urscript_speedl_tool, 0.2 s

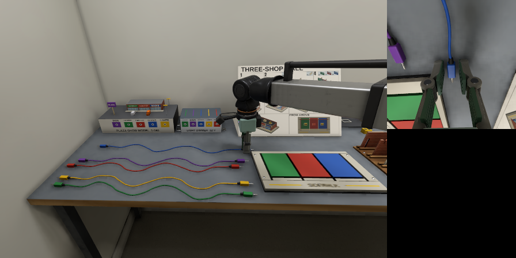R 184 405 562, 8 100 -1, 9 0 100, 21. Base. Camera 421, -2 49 87, 100 3 0

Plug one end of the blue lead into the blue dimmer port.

speedl(in_tool([0.000, 0.000, 0.000, 0.00, 0.00, 0.00]), a=5)
rq_move(254)
set_base([0.000, 0.000, 0.00])
